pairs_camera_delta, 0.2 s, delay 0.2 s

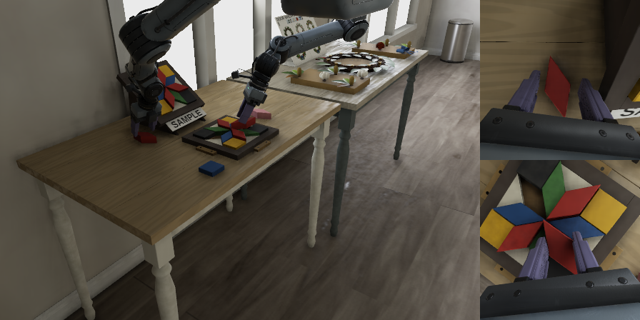R 8 -156 1402, -42 83 38, -14 -47 87, 39. L -350 -112 1388, -29 62 73, 74 -34 58, 60. Base. Camera 603, -2 -88 -48

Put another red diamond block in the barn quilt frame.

R: position x=+0 y=+8 z=+4 rotation rx=+0.0 ry=+0.0 rz=+0.1 grip=-10 | L: position x=+0 y=+4 z=+1 | base forward=+0 left=+0 turn_left=+0.0
